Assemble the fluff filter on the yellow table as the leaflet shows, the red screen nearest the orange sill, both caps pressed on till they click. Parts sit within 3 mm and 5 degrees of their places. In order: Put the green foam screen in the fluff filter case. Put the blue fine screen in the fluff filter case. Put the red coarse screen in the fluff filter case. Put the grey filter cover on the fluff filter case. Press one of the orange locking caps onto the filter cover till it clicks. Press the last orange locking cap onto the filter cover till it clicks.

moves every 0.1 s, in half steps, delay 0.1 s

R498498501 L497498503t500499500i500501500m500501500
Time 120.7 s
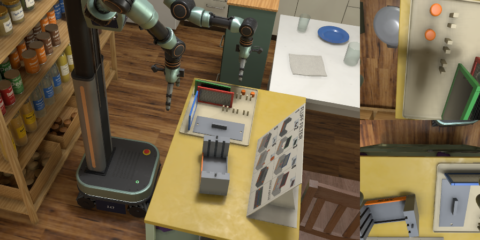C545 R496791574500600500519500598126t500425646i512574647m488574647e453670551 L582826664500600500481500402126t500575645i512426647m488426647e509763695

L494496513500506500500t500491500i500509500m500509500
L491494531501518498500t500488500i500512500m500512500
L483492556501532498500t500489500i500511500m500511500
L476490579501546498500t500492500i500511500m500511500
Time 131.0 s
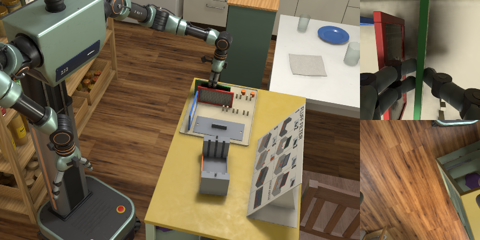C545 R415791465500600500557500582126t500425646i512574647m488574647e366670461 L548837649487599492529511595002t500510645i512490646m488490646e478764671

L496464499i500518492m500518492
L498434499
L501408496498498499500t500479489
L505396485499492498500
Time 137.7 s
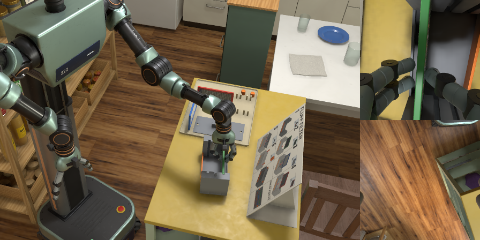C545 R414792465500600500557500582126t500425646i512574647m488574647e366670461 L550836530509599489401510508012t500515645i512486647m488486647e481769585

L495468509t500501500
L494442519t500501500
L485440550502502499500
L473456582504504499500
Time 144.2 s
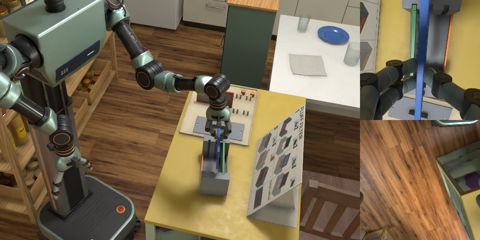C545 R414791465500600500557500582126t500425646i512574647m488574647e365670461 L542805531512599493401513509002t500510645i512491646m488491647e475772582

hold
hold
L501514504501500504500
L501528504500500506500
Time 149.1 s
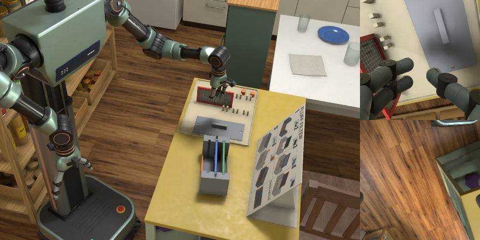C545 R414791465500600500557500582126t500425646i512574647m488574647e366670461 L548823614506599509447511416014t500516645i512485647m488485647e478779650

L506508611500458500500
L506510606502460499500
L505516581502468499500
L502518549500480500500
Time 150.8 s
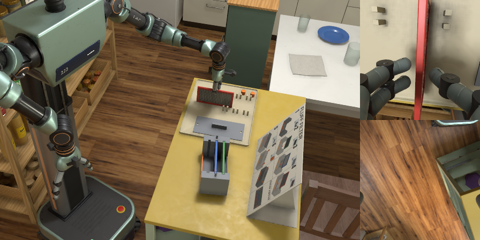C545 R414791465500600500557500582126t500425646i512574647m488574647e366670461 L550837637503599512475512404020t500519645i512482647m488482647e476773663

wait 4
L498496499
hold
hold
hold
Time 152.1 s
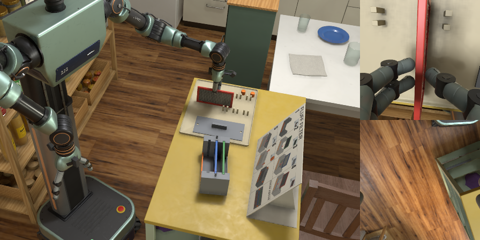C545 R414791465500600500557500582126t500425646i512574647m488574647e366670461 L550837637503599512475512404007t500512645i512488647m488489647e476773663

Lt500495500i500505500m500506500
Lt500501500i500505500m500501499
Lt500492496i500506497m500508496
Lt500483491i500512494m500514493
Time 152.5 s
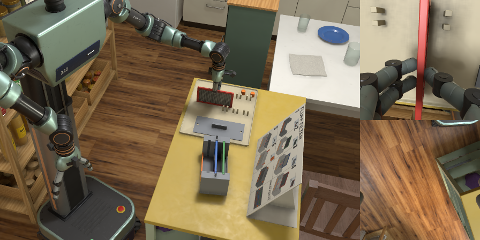C545 R414791465500600500557500582126t500425646i512574647m488574647e366670461 L550837637503599512475512404004t500512646i512491647m488491647e476773663

Lt500475486i500516491m500518491
L496486501t500477487
L496460499t500478488
L496436486499504496500
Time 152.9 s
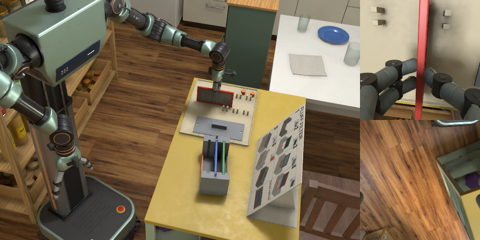C545 R415791465500600500557500582126t500425646i512574647m488574647e366670461 L550834636503599512475512404002t500510645i512491646m488491646e476772664

L490420464498514487500
L484424437496526480500
L480438413493534475500
L479452396493540473500
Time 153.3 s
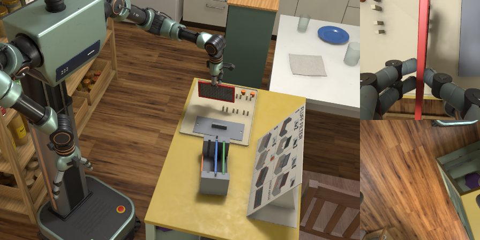C545 R414791465500600500557500582126t500425646i512574647m488574647e366670461 L548820625517598507461514409002t500510645i512491646m488491646e475769669

L479460389497542474500
L479464389501542475500
L479468389504542480500
L479470389505542485500
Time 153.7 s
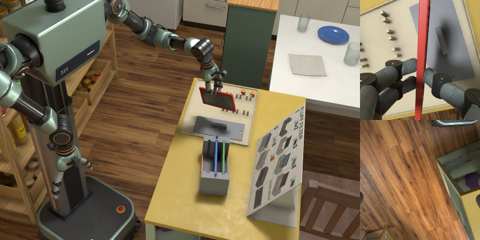C545 R414791465500600500557500582126t500425646i512574647m488574647e366670461 L545812602535594499439522424002t500510645i512491646m488491646e470782655

L481472390508542488500
L480474385509544490500
L480476387512544495500
L480476385513544500500
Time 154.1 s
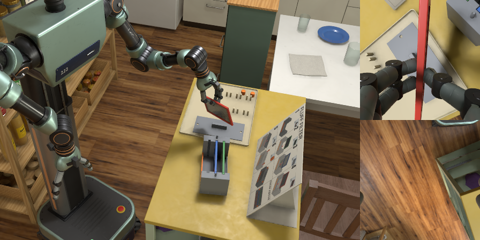C545 R414791465500600500557500582126t500425646i512574647m488574647e366670461 L541807578540592494421531447002t500510645i512491646m488491646e464792626

L481478388513542504500
L483482389514544508500
L484484387515546513500
L484486387513546519500
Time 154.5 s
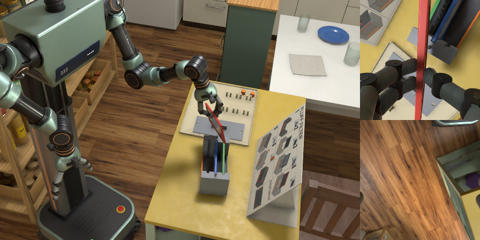C545 R414791465500600500557500582126t500425646i512574647m488574647e366670461 L537803552530595492406528482002t500510645i512491646m488491646e462788598

L483492389514544523500
L486500402511540524500
L490512430507528519500
L493514460502516513500
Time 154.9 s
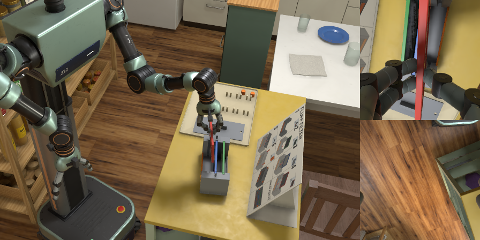C545 R414792465500600500557500582126t500425646i512574647m488574647e366670461 L534805533513599494401514507002t500510645i512491646m488491646e467778582

hold
hold
hold
hold
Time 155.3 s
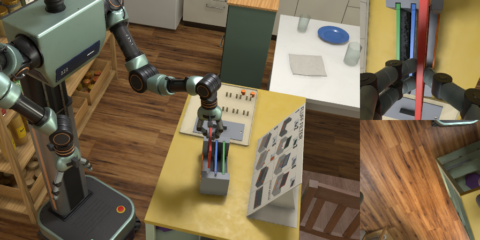C545 R414791465500600500557500582126t500425646i512574647m488574647e366670461 L534805532512599494401512509002t500510645i512491646m488491646e468776581

hold
hold
L501500502500502500500
hold
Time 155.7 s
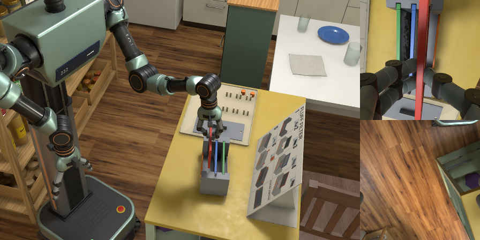C545 R414792465500600500557500582126t500425646i512574647m488574647e366670461 L534806532512599494401512509002t500510645i512491646m488491646e468776581

L501498504
hold
hold
L501512502501500502500
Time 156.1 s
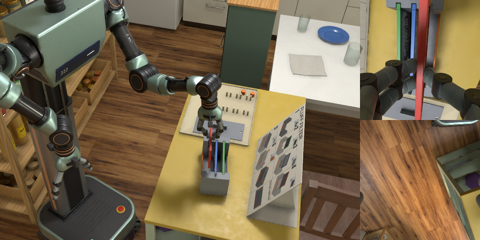C545 R414791465500600500557500582126t500425646i512574647m488574647e366670461 L534806532512599494401512509002t500510645i512491646m488491646e469776581

L501524502
L501530504501502502500
L500526506
L500518508
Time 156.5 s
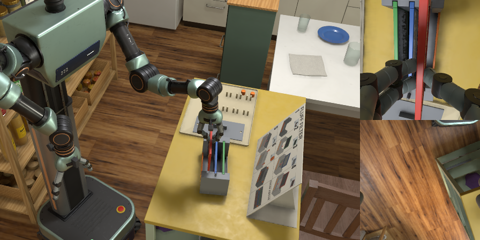C545 R414792465500600500557500582126t500425646i512574647m488574647e366670461 L535811532510599495401510510002t500510645i512491646m488491646e469777582

L499512510
L498512506
L498518501502500499500
L497532495506500500500
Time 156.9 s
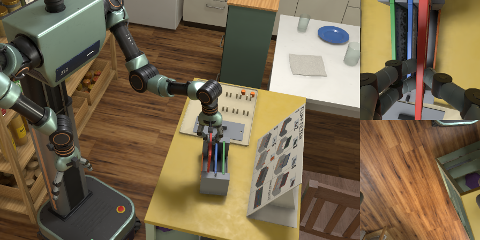C545 R414791465500600500557500582126t500425646i512574647m488574647e366670461 L535815533510599496401511511002t500510645i512491646m488491646e468778583

L498546493509500498500
L499560496
L498568499502500499500
L499566504
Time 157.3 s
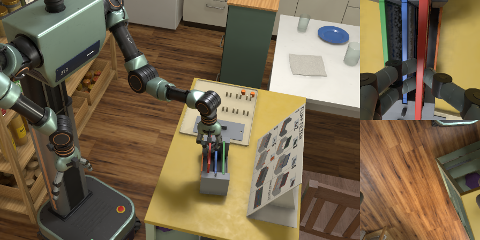C545 R414792465500600500557500582126t500425646i512574647m488574647e366670461 L535826531511599500401511511002t500510645i512491646m488491646e467778582

L499556504
L499540504
L499524502
L499510502
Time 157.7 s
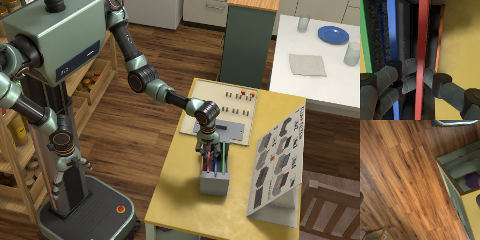C545 R414791465500600500557500582126t500425646i512574647m488574647e366670461 L535836532511599500401511511002t500510645i512491646m488491646e467778583

hold
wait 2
Lt500484492i500512494m500514494
Lt500494497i500504498m500505498
Lt500501500i500499500m500499500
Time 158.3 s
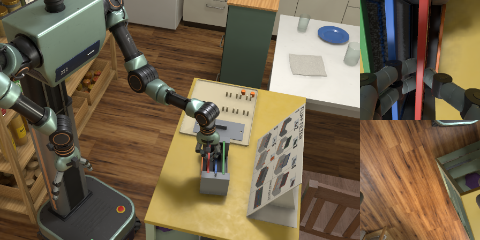C545 R414791465500600500557500582126t500425646i512574647m488574647e366670461 L535836531511599499401511511003t500511645i512491646m488491646e467778583

Lt500502500i500498500m500498500
Lt500503500i500497500m500497500
Li500497500m500497500
Lt500502500i500496500m500496500
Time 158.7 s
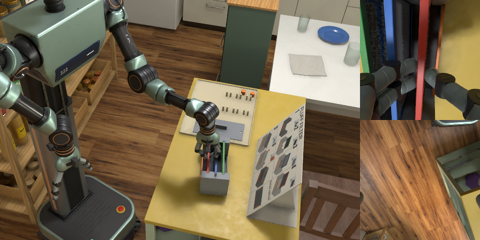C545 R414791465500600500557500582126t500425646i512574647m488574647e366670461 L535836531511599499401511511008t500515645i512489645m488489646e467778583

Lt500501500
L501494504t500499500i500496501m500496501
L502470509500496500500i500496501m500496501
L501446517499490502500t500499500i500496502m500496501
L499446544499472502500t500501500i500499501
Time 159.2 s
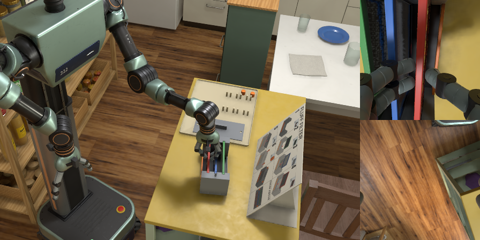C545 R414792465500600500557500582126t500425646i512574647m488574647e366670461 L535833532511599500401511509011t500514645i512486646m488486646e467779584

L497462574499454502500t500502500m500499500
L494484588501446502500
L497492593501444502500
L498500591499444502500
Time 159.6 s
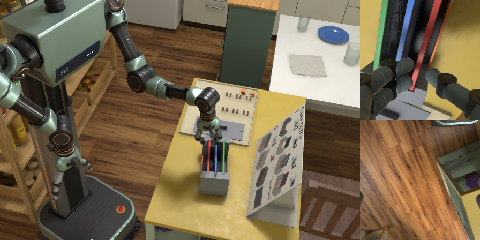C545 R414791465500600500557500582126t500425646i512574647m488574647e366670461 L534826549509600503404510473014t500516645i512485647m488485647e466784593

L499504587499444502500
L497508587499444502500
L497508587499444502500
L496510589499444502500
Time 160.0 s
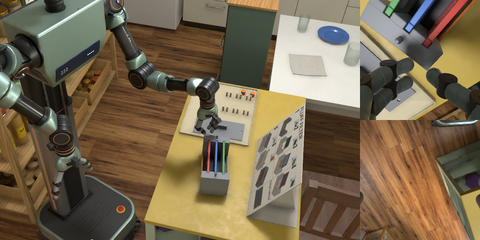C545 R414791465500600500557500582126t500425646i512574647m488574647e366670461 L534827564507600505419509442014t500516645i512485647m488485647e466789607

L496512589499444502500
L498516589498444501500
L498518591498444501500
L498520591498444501500
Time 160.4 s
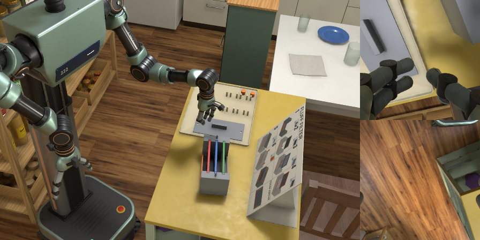C545 R414791465500600500557500582126t500425646i512574647m488574647e366670461 L533831584503600506452507412014t500516645i512485647m488485647e467791624

L496524589499444502500
L497528587500444500500
L497534585498446499500
L496536568498456499500
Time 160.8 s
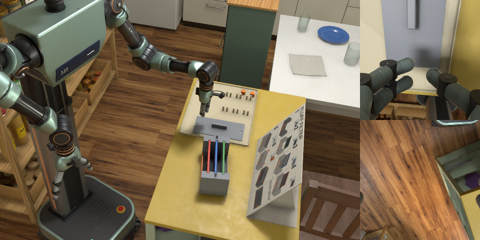C545 R414791465500600500557500582126t500425646i512574647m488574647e366670461 L533836599501600506484506401014t500516645i512485647m488485647e467788643

L496534547498470499500
L498520520500486500500
L498508508
hold
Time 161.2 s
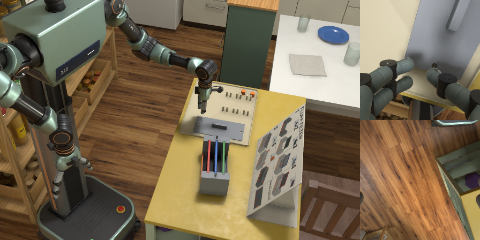C545 R414791465500600500557500582126t500425646i512574647m488574647e366670461 L533842608500600505503505400014t500516645i512485647m488485647e466787648

hold
hold
hold
hold
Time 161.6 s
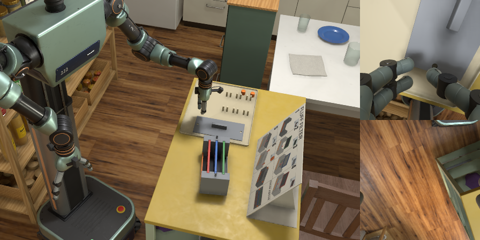C545 R414791465500600500557500582126t500425646i512574647m488574647e366670461 L533842608500600506502506400014t500516645i512485647m488485647e466787648

L498498501
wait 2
B500504495
B499516482
B497532464
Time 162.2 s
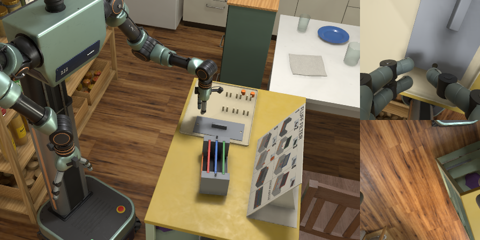C545 R414792465500600500558500582126t500425646i512574647m488574647e365670464 L533841607500600506501506400014t500516645i512485647m488485647e468787648

B497546448
B497553440
B497556438
B497550444
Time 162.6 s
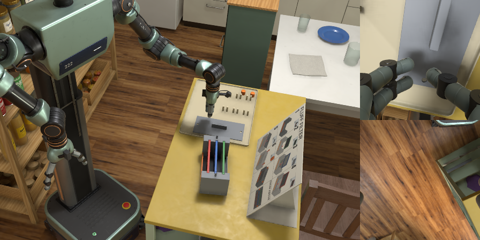C545 R405791481500600500570500571126t500425646i512574647m488574647e357669485 L547842600501600505485505401014t500516645i512485647m488485647e488787651

L497498495 B498536459
B499519477
hold
hold
